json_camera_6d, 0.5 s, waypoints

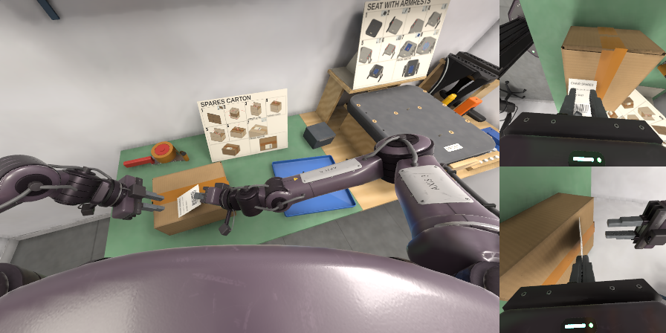R -173 101 566, -84 4 54, -52 -32 -79, 0. L -293 119 540, 44 36 82, -30 -80 52, 26. Base. Head 0 57. Camera 1488, 0 -54 -84
{"right": {"position": [-0.173, 0.101, 0.566], "rotation": [-0.141, 0.948, -0.285, -0.523, -0.316, -0.792], "gripper": 0.000}, "left": {"position": [-0.293, 0.119, 0.540], "rotation": [-0.846, 0.471, 0.251, -0.295, -0.804, 0.516], "gripper": 0.026}, "base": [0.000, 0.000, 0.000], "head": [-0.001, 1.000]}

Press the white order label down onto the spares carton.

{"right": {"position": [-0.160, 0.119, 0.601], "rotation": [-0.141, 0.948, -0.285, -0.523, -0.316, -0.792], "gripper": 0.000}, "left": {"position": [-0.254, 0.131, 0.580], "rotation": [-0.842, 0.474, 0.258, -0.295, -0.805, 0.515], "gripper": 0.026}, "base": [0.000, 0.000, 0.000], "head": [-0.001, 1.000]}
